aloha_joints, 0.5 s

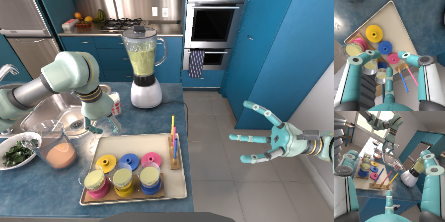R joints 3 49 6 116 153 -74 48, 393 -210 292, 21 98 0, 98 -21 0, 142, tips 0 -82 146, 71 41 147, -71 41 146. L joints 75 43 -64 114 129 -132 -66, 480 204 221, 12 -3 -99, 99 -1 12, 46, tips 0 31 147, 27 -16 147, -27 -15 147. Torso joints 503. Base. Head 0 43. Camera 109 -1 643, 73 0 -68, 0 -100 0
[1.317, 0.746, -1.110, 1.988, 2.252, -2.307, -1.145, 0.32, 0.000, 0.031, 0.147, 0.027, -0.016, 0.147, -0.027, -0.015, 0.147, 0.059, 0.864, 0.104, 2.030, 2.674, -1.299, 0.834, 1.00, 0.000, -0.082, 0.146, 0.071, 0.041, 0.147, -0.071, 0.041, 0.146, 0.503, 0.000, 0.000, 0.000, 0.001, 0.750]

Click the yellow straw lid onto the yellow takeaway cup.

[0.928, 0.821, -1.002, 1.929, 1.971, -2.207, -1.423, 0.32, 0.000, 0.031, 0.147, 0.028, -0.016, 0.147, -0.027, -0.016, 0.147, 0.061, 0.864, 0.103, 2.027, 2.675, -1.300, 0.834, 1.00, 0.000, -0.081, 0.147, 0.071, 0.041, 0.147, -0.071, 0.041, 0.146, 0.503, 0.000, 0.000, 0.000, 0.001, 0.750]
